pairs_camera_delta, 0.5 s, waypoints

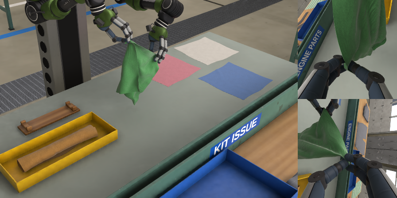R -81 -231 1411, 76 65 7, 53 -56 -64, 0, tips 0 -6 144, 12 3 145, -12 2 146. L 33 -172 1569, -6 97 -22, -79 9 61, 0, tips 0 4 145, 12 -2 147, -12 -5 148. Base. Camera 1724, 2 -84 -54

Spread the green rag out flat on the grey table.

R: position x=+15 y=+31 z=-5 rotation rx=+0.7 ry=+7.8 rz=+9.0 thumb thumb_x=+0 thumb_y=+30 thumb_z=-20 index index_x=+0 index_y=-23 index_z=-14 middle middle_x=+0 middle_y=-24 middle_z=-15 | L: position x=+38 y=-42 z=-14 rotation rx=+6.6 ry=+5.9 rz=-20.2 thumb thumb_x=+0 thumb_y=-32 thumb_z=-23 index index_x=+0 index_y=+26 index_z=-17 middle middle_x=+0 middle_y=+29 middle_z=-18 | base forward=+0 left=+0 turn_left=+0.0
